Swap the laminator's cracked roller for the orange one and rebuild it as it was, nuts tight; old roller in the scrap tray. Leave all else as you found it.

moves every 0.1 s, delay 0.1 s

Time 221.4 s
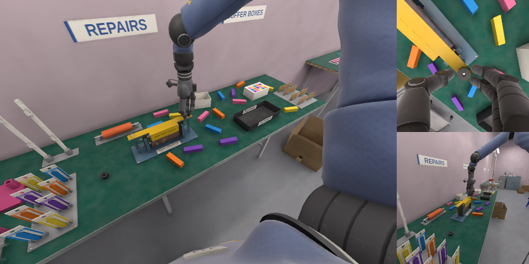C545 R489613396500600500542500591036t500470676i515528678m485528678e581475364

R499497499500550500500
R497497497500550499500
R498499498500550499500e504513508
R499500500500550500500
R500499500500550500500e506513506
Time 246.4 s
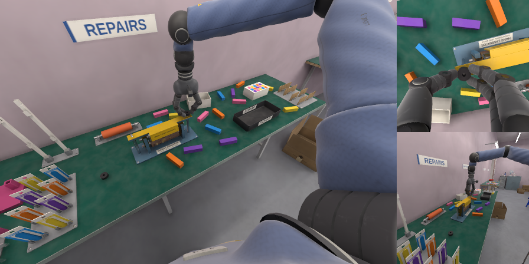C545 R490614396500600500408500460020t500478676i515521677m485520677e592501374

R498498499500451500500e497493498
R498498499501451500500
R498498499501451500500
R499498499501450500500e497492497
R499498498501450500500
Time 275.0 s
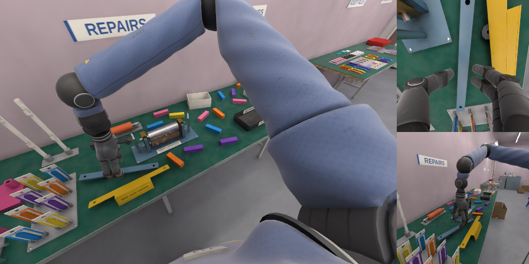C545 R418632333491600498524500403039t500469676i515530678m485530678e517506376

R511443511500498499500t500497500i500503500m500503500e528464493
R521449520501497499500e537469496
R531459528501496499500e545475498
R540472537501494499500e552483501
R546482543502493498500e555489502
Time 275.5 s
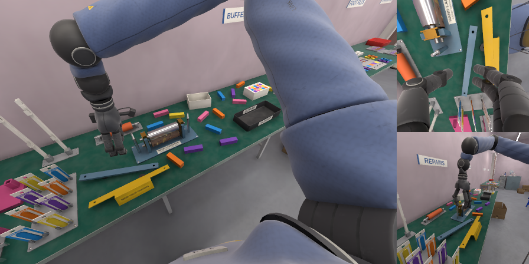C545 R431609345492600499530501405045t500466676i515533678m485533678e538491375

R550487547502493498500e556493501
R551490547502493497500e555495499
R552490547503493497500e553496497
R551490547503493498500e552498496
R550490547503493498500e548499495
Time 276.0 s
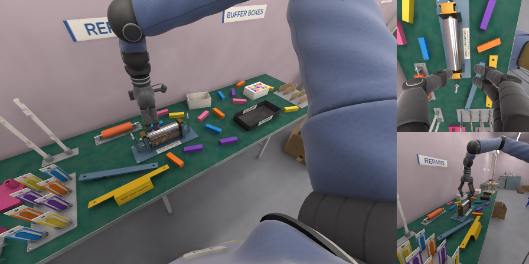C545 R458603370494600501543504410045t500466676i515533678m485533678e568488373

R547493544503494497500e542500494
R540501537502495498500e533504496
R532510530502496498500
R522521521502497498500
R514528512
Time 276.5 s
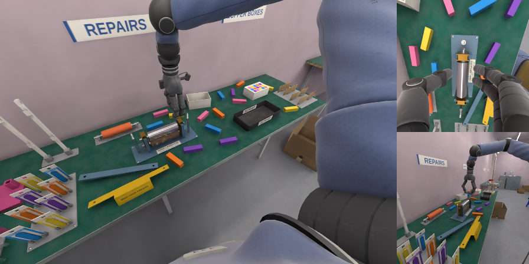C545 R478606389497600503551505414045t500466676i515533678m485533678e584491372

R507527505501499499500
R502520501
R500510499
hold
R499499498
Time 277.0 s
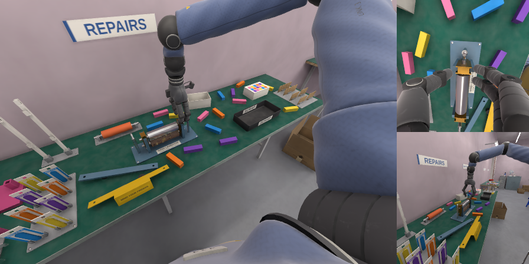C545 R480615390497600504552505415045t500466676i515533678m485533678e584496374

hold
hold
R500499499
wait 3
R499500499
R500502498
R500504498e499502501
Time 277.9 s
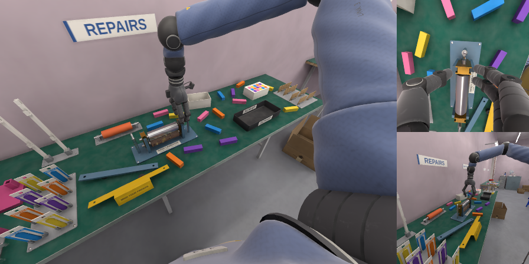C545 R480616390497600504552505415045t500466676i515533678m485533678e584496375

R500505498
R499504499
R500504499
R500504499
R500505498
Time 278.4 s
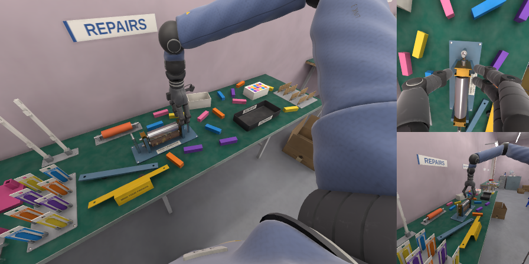C545 R480619390497600504552505415045t500466676i515533678m485533678e584497375

R499504498
R499503499
R499502499
R500503499
R500503499
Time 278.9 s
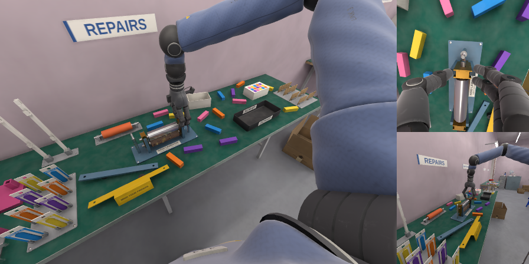C545 R480622390497600504552505415045t500466676i515533678m485533678e583499376

R500502499
R500498499
hold
R499499499
hold
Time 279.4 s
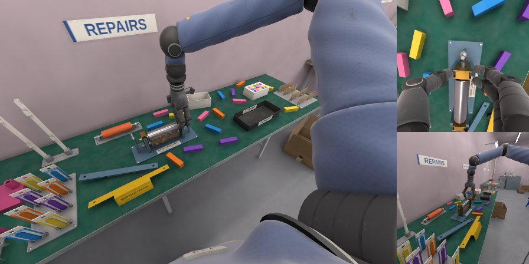C545 R480622390497600504552505415045t500466676i515533678m485533678e583499376

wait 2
Rt500503500i500496500m500496500
Rt500511500i500489500m500489500
Rt500504499i500497499m500497499
Rt500508498i500495499m500494499
Rt500510497i500494498m500493498
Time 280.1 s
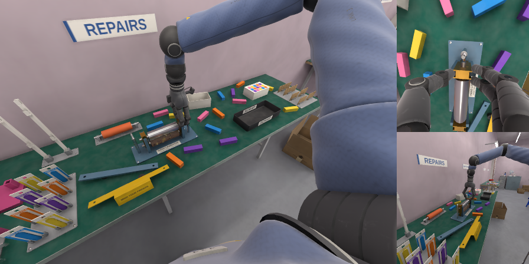C545 R480622390497600504552505415036t500470676i515528678m485529678e583499376

Rt500506499i500496499m500496499
R500499498t500506499i500495499m500495499
Rt500507498
Rt500509497i500494498m500494498
hold
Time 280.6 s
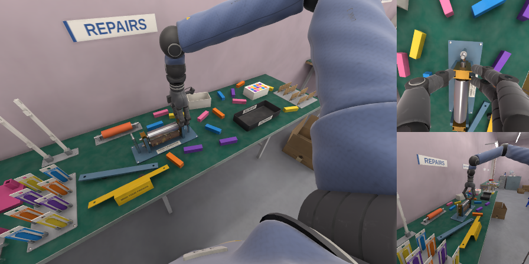C545 R480622390497600504552505415034t500471676i515528678m485528678e584499376

R499495500t500510497i500492498m500492498
R499489500t500509498i500493499m500493499
R499485500t500506499i500495499m500495499
R499482500t500506499i500494499m500494499
R500478499t500508498i500493498m500493498
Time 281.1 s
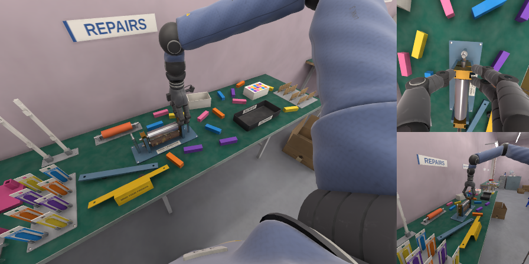C545 R480618390497600504552505415034t500472676i515528678m485528678e584497375

R503474499t500509497i500492498m500492498
R513471500t500510497e515487490
R524469502e526486486
R538475502
R547485503
